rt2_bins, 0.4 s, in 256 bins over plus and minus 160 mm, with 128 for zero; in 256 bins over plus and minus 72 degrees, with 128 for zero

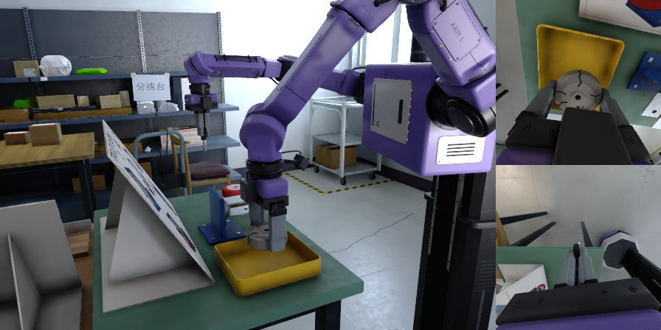R 614 -281 182, 0 0 -100, -88 -47 0, 9. L 487 248 66, 0 0 -100, 29 -96 0, 79. Camera 575 875 385, -9 -96 -27, -99 10 -3

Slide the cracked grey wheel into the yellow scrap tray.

0 128 128 128 128 128 128 252 129 130 128 128 128 129 73
